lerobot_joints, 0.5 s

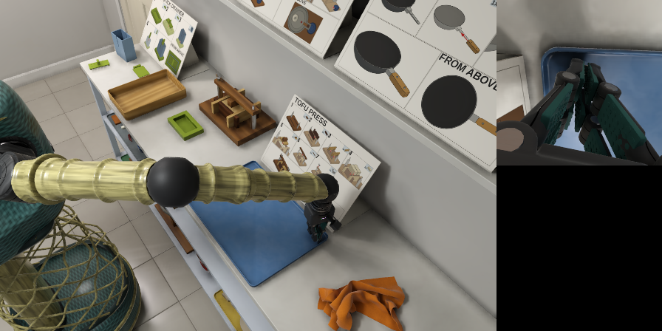R joints 130 55 8 72 -48 -58 -82, 728 -762 35, 0 0 -100, -94 34 0, 3. Torso joints 604. Base. Camera 68 -1203 1187, 44 52 -73, 76 -65 -1
{"j1.pos": 130.5, "j2.pos": 55.2, "j3.pos": 8.1, "j4.pos": 71.8, "j5.pos": -48.2, "j6.pos": -58.0, "j7.pos": -82.3, "grip.pos": 3, "t1.pos": 604.5, "forward.pos": 0.0, "left.pos": 0.0, "turn_left.pos": 0.0}

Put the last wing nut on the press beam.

{"j1.pos": 134.1, "j2.pos": 52.9, "j3.pos": 8.5, "j4.pos": 75.2, "j5.pos": -49.4, "j6.pos": -60.0, "j7.pos": -81.8, "grip.pos": 0, "t1.pos": 604.3, "forward.pos": 0.0, "left.pos": 0.0, "turn_left.pos": 0.0}
